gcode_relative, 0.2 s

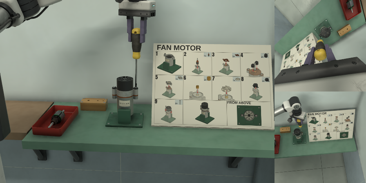R 698 -366 300, 0 1 -100, 40 92 1, 32. Camera -285 -422 472, 94 5 -34, 6 -100 0

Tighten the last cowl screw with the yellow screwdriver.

G91 G1 X0.0 Y0.0 Z0.0 A0.0 B0.0 C0.0 S23.1
